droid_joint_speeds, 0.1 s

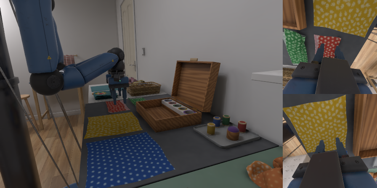R joints -23 -8 118 0 -110 -55, 354 -96 112, 0 1 -100, 98 -20 0, 39. L joints -25 -1 111 0 -109 -76, 388 69 111, 0 0 -100, -98 20 0, 37. Torso joints 783. Base. Camera 108 -828 332, 44 87 -24, 89 -46 -4

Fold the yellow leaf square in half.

[0.23, -0.43, 0.05, 0.03, 0.39, -0.14, 0.59, -0.42, -0.14, -0.18, 0.00, 0.32, 0.42, 0.60, 0.000, 0.000, 0.000, 0.00]
